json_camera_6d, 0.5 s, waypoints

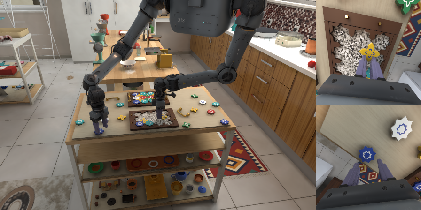R -318 129 1195, -2 86 51, 51 -43 74, 52. L 8 66 1304, -2 86 52, 15 51 -85, 15. Base. Camera 785, 2 -86 -51
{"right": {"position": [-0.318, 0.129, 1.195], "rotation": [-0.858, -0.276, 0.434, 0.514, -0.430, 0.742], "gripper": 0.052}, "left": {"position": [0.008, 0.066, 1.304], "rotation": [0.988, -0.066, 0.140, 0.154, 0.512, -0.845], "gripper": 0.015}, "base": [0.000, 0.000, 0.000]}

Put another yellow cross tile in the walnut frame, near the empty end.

{"right": {"position": [-0.318, 0.147, 1.206], "rotation": [-0.857, -0.277, 0.435, 0.515, -0.430, 0.741], "gripper": 0.052}, "left": {"position": [0.007, 0.081, 1.313], "rotation": [0.988, -0.067, 0.141, 0.156, 0.512, -0.845], "gripper": 0.010}, "base": [0.000, 0.000, -0.001]}
